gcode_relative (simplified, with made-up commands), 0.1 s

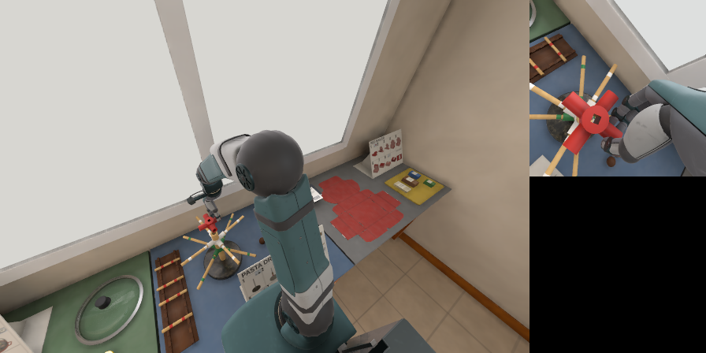R 478 103 359, -46 -7 -89, 87 14 -46, 15, tips 15 32 124, 24 62 126, 6 61 125. Base. Camera 14 133 966, 65 -35 -67, -48 -88 0

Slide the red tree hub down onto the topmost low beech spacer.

G91 G1 X0.0 Y0.0 Z0.4 A0.1 B0.0 C-0.2 S0.5
